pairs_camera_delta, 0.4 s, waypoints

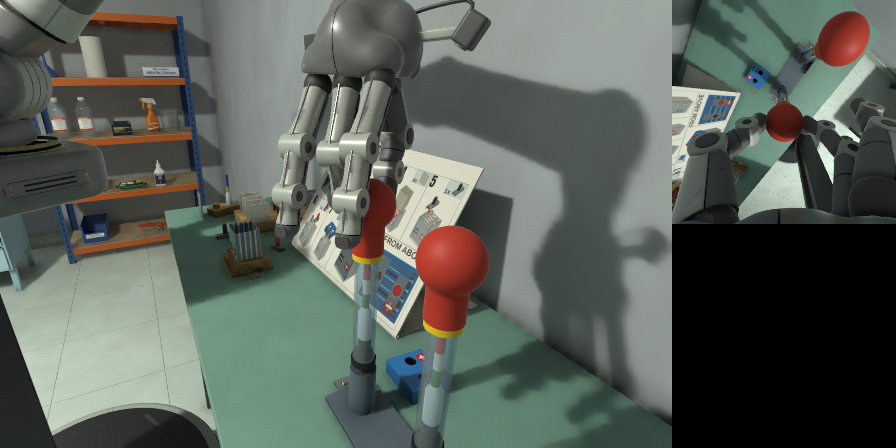R 35 -31 383, 5 95 31, -54 29 -79, 42, tips 0 -33 174, 30 95 176, 0 33 178, -30 95 176. Base. Camera 400, 1 -93 -37

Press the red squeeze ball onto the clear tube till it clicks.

position x=+0 y=+9 z=+4 rotation rx=-0.1 ry=+0.0 rz=+0.1 grip=-16 thumb thumb_x=+0 thumb_y=+41 thumb_z=-19 index index_x=+0 index_y=+0 index_z=+0 middle middle_x=+0 middle_y=-63 middle_z=-37 ring ring_x=+0 ring_y=+0 ring_z=+0 | base forward=+0 left=+0 turn_left=+0.0
